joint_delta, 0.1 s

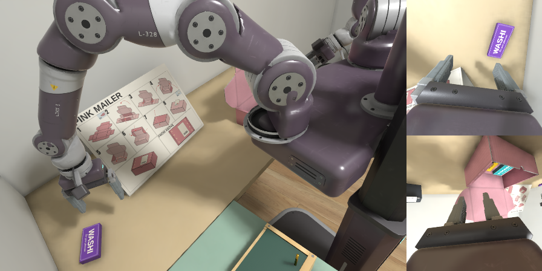R joints 52 35 30 117 -97 -51 -2, 353 -279 158, 54 57 -62, -72 69 0, 40. L joints 59 47 17 81 0 34 -75, 297 579 117, 0 0 -100, 28 96 0, 92. Torso joints 758. Base. Camera -205 496 605, 69 -35 -64, -55 -82 -15

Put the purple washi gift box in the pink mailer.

L527576479421499525474498 B500500500
